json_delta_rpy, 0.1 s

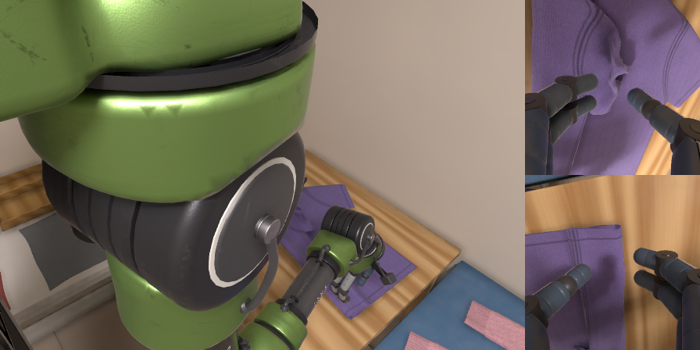R 513 -141 86, 0 0 -100, -100 8 0, 40, tips 0 -29 145, 12 28 147, -12 28 147. L 603 146 88, 32 3 -95, 94 8 32, 28, tips 0 23 146, 12 -22 147, -12 -22 147. Base. Camera -9 -394 819, 53 57 -63, 76 -65 5

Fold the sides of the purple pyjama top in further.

{"right": {"grip": 0.32}, "left": {"position": {"x": 3.0, "y": 0.3, "z": 4.3}, "rotation": {"roll": -0.3, "pitch": 1.5, "yaw": -0.1}}}
